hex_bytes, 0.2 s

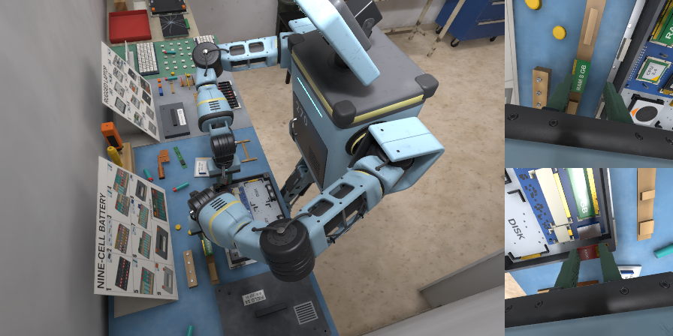R -64 906 597, -1 100 1, -96 -1 -29, 29. L -103 916 390, -1 100 1, 95 0 30, 46. Base. Camera 988, 4 81 59, 100 -5 0

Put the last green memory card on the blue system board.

8D56A485780880C7F2D567707858D7800800800953800800800
